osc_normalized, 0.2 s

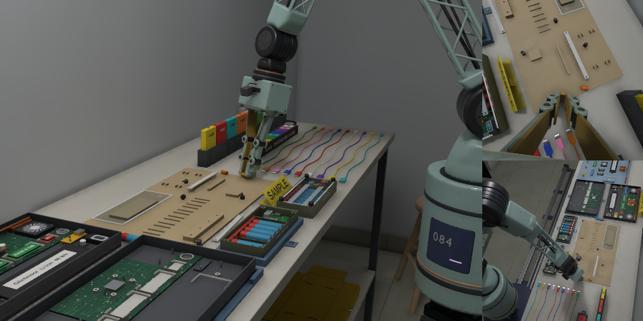R 454 -431 854, 24 -1 -97, -5 -100 0, 13. Base. Camera 1403 696 1299, -61 -74 -28, -78 63 2

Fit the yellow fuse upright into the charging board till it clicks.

[0.000, 0.000, 0.000, -0.004, -0.003, -0.003, 0.69, 0.000, 0.000, 0.000]
